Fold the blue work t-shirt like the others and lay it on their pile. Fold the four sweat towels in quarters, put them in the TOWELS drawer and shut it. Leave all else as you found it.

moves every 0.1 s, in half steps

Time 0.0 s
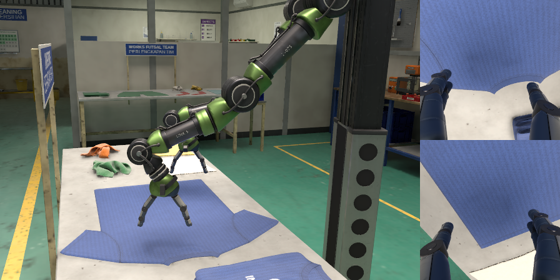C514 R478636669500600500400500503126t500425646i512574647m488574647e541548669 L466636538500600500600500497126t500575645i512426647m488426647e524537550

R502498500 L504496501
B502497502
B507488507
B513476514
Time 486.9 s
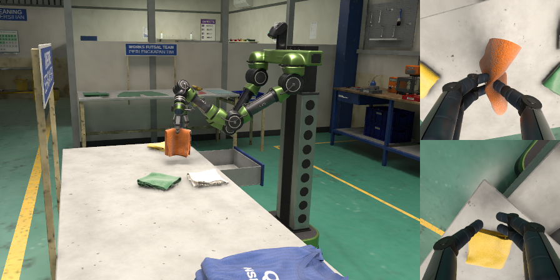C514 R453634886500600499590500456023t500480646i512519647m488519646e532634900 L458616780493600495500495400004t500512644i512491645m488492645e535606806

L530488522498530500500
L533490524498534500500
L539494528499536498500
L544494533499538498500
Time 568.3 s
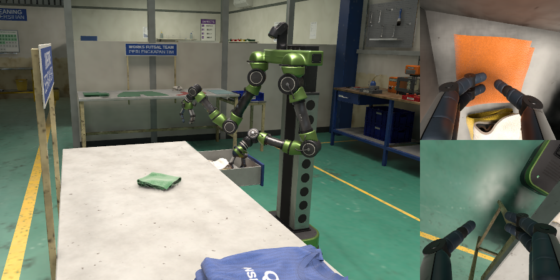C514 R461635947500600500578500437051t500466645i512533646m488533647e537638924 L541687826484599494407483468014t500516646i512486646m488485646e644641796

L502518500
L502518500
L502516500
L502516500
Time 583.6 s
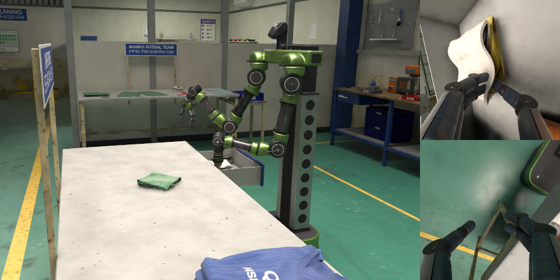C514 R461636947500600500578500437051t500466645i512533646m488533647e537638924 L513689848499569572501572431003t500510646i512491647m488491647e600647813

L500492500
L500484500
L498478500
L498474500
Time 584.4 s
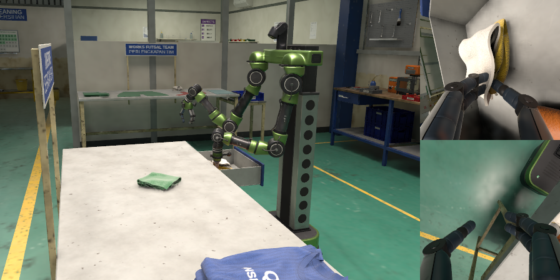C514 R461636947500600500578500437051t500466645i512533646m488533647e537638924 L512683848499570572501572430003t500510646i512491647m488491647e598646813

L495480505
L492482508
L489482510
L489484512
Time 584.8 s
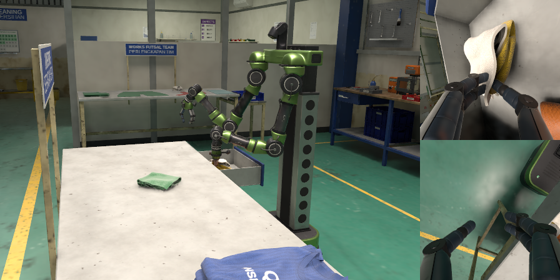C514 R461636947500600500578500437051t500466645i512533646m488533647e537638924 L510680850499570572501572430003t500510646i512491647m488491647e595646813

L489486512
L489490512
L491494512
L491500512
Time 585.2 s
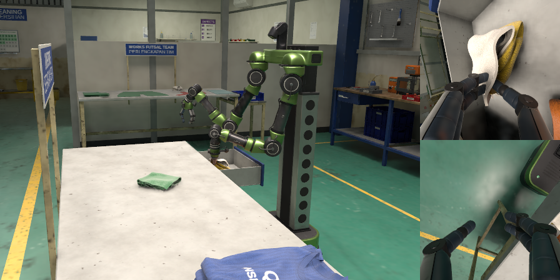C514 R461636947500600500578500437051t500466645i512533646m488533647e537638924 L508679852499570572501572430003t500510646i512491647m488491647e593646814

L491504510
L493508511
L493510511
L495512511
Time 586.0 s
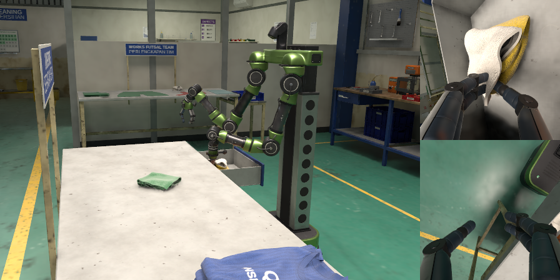C514 R461636947500600500578500437051t500466645i512533646m488533647e537638924 L506682855499570572501572430003t500510646i512491647m488491647e591645815

hold
L505502497
L508504492
L513508487
L516510485
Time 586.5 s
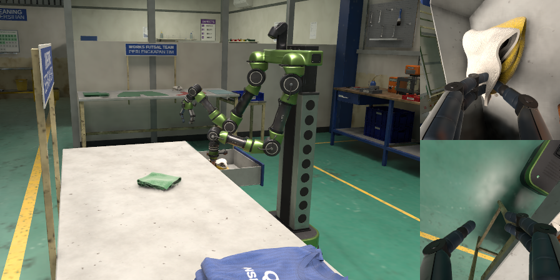C514 R461636947500600500578500437051t500466645i512533646m488533647e537638924 L507683854499570572501572430003t500510646i512491647m488491647e592645815

L516512485
L516512485
L516512485
L516512485
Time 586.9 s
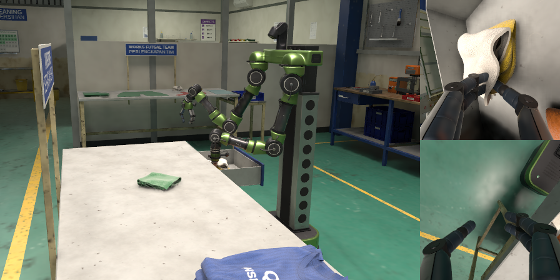C514 R461636947500600500578500437051t500466645i512533646m488533647e537638924 L509685852499569572501572431003t500510646i512491647m488491647e595646814

L518512486
L516512485
L515512487
L515514487
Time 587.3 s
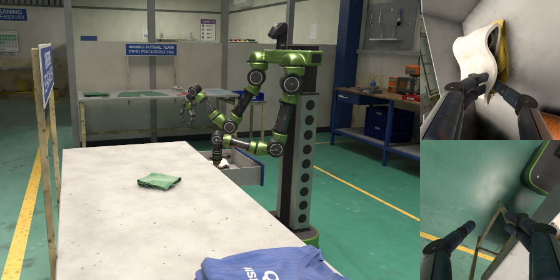C514 R461636947500600500578500437051t500466645i512533646m488533647e537638924 L512687849499569572501572431003t500510646i512491647m488491647e597646813

L517516488
L517516488
L515514489
L513512491
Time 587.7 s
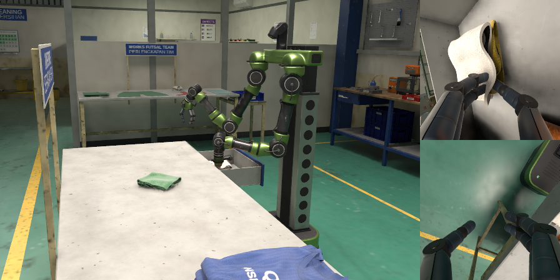C514 R461636947500600500578500437051t500466645i512533646m488533647e537638924 L514690847499569572501572431003t500510646i512491647m488491647e600647813

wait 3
L502500499
hold
hold
L501498502t500476486i500519490m500519491
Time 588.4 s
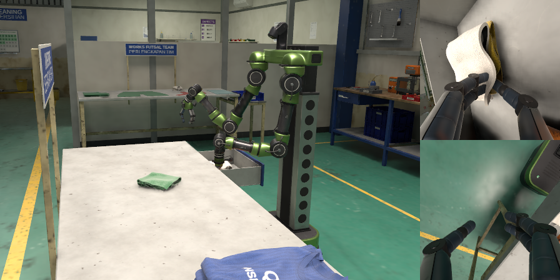C514 R461636947500600500578500437051t500466645i512533646m488533647e537638924 L515691847499569572501572431003t500510646i512491647m488491647e601647812

L501496504t500491494i500505496m500505496
L503494507t500510499i500489499m500489499
L502494507t500517500i500483500m500483500
L502494507t500518500i500482500m500482500
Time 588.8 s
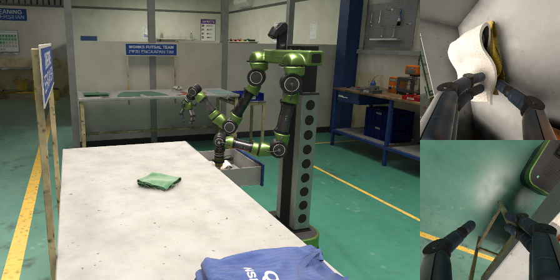C514 R461636947500600500578500437051t500466645i512533646m488533647e537638924 L515690848499570572501572430024t500521645i512480647m488480646e601647813

L501492506t500512500i500489500m500486500
L501492506t500504500i500496500m500495500
L501492506m500500501
Lt500499500
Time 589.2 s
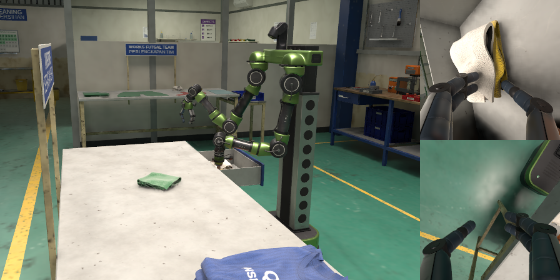C514 R461636947500600500578500437051t500466645i512533646m488533647e537638924 L515689849499570572501572430039t500528645i512473646m488472647e601647813

Lm500502500
Lt500499500
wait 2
L502502492
L504506482
L504506474
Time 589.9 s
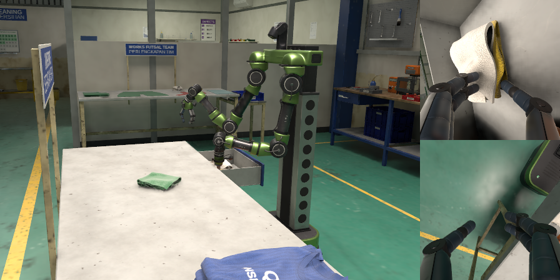C514 R461636947500600500578500437051t500466645i512533646m488533647e537638924 L515689848499570572501572430037t500527645i512473647m488474646e601647813

L505504472
L504500474
L504496474
L504492474
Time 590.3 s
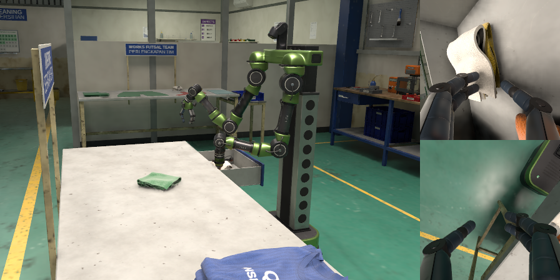C514 R461636947500600500578500437051t500466645i512533646m488533647e537638924 L515690844499569572501572431037t500527645i512473647m488474646e602647812

L504490474
L504486476
L504484476
L502486484
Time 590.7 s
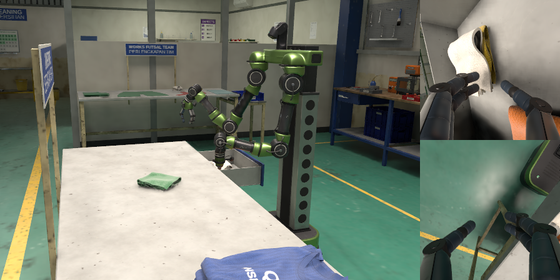C514 R461636947500600500578500437051t500466645i512533646m488533647e537638924 L516688839499569572501572431037t500527645i512473647m488474646e602647812

hold
hold
hold
L502492499498502501500t500505500i500496500m500495500
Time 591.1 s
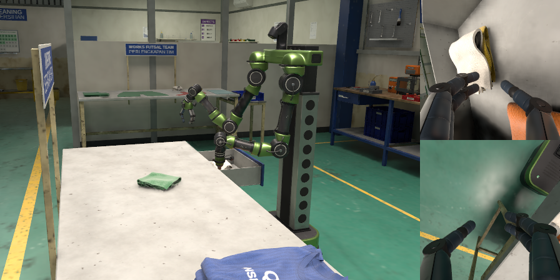C514 R461636947500600500578500437051t500466645i512533646m488533647e537638924 L516687838499570572501572430037t500527645i512473647m488474646e602647811

L502486499494504501500t500510500i500491500m500490500
L502478500491506502500i500491500
L500474502487508503500
L500470502485510503500
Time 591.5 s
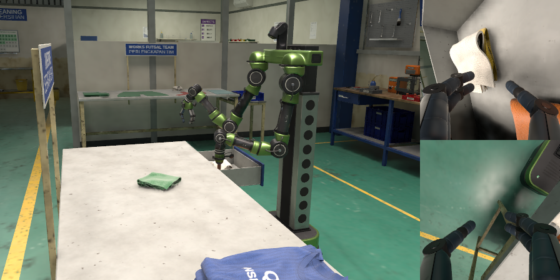C514 R461636947500600500578500437051t500466645i512533646m488533647e537638924 L515683839500574568497568426055t500537645i512465647m488465646e601647812

L500466502483512504500
L502464500481514504500
L501462502478514505500
L501466502478518507500
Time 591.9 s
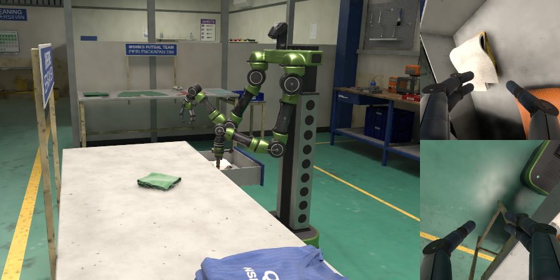C514 R461636947500600500578500437051t500466645i512533646m488533647e537638924 L515678839503581558489558419056t500537645i512464647m488465646e598647813

L501470506475522509500
L503474513475528509500
L505476522477534511500
L507478532476538513500
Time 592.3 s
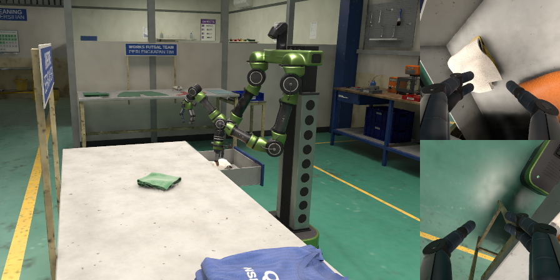C514 R461636947500600500578500437051t500466645i512533646m488533647e537638924 L516674841507589545472545415056t500537645i512464647m488464646e596646815

L509480541478538513500
L511482548476538513500
L515486551476538513500
L516488553476538513500
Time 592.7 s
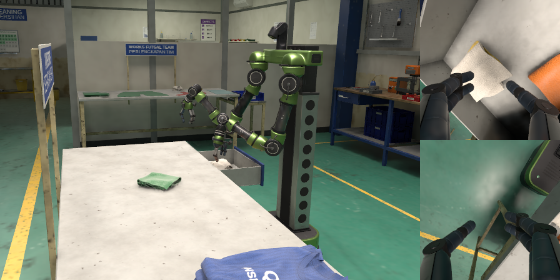C514 R461636947500600500578500437051t500466645i512533646m488533647e537638924 L517671849509595529450530419056t500537645i512464647m488464646e596646818

L516490553478538513500
L515492549480538514500
L515496543483536512500
L514500538485536511500
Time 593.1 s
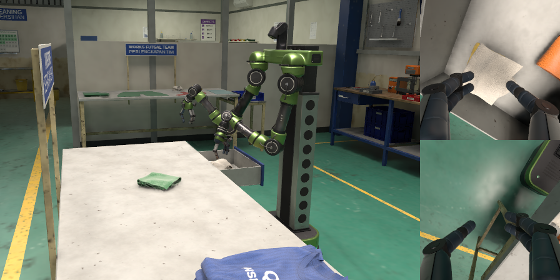C514 R461636947500600500578500437051t500466645i512533646m488533647e537638924 L520670857506599516431516429056t500537645i512464647m488464646e597646821

L514504536487534509500
L516506535490534508500
L517508533492532506500
L515510532492532506500
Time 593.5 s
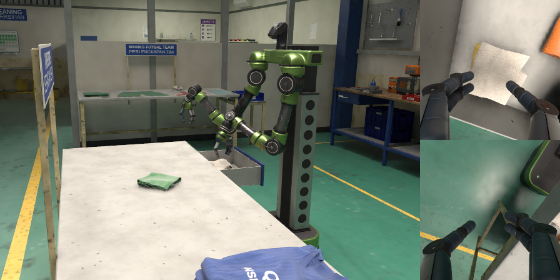C514 R461636947500600500578500437051t500466645i512533646m488533647e537638924 L522671863504600508418508444056t500537645i512464647m488464646e599646821

L515512530492530506500
L514514528492528506500
L513514524493524504500
L511514521495522505500
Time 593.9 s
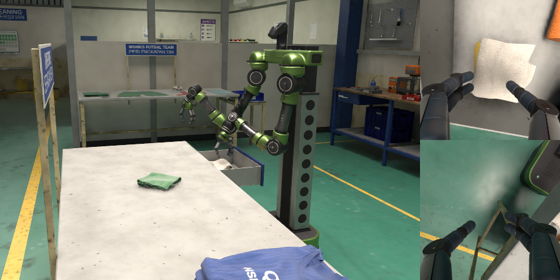C514 R461636947500600500578500437051t500466645i512533646m488533647e537638924 L524674868502600503409503458056t500537645i512464647m488464646e601646821

L510512517495518505500
L511512515497516503500
L510508511497512503500
L507506506498508501500
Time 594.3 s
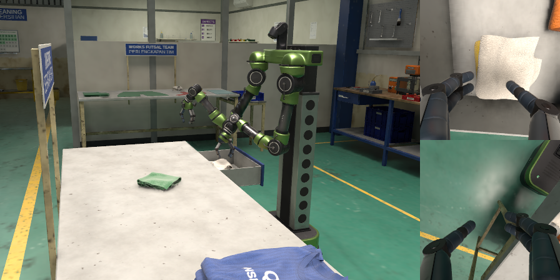C514 R461636947500600500578500437051t500466645i512533646m488533647e537638924 L525676870500600500406500466056t500537645i512464647m488464646e603647821

L503502503
L502500500500502500500
hold
hold
L502506499
